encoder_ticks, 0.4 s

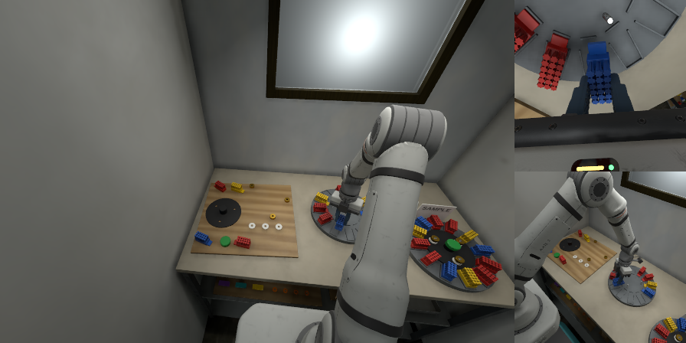R joints 15 43 106 -7 42 21, 522 -142 90, -20 -3 -98, -50 -86 13, 25. Torso joints 589. Base. Camera 6 159 807, 73 7 -67, 10 -99 0
2218,2536,3255,1967,2522,2292,25,589,0,0,2048

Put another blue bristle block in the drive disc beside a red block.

2207,2568,3269,1975,2473,2301,17,589,0,0,2048
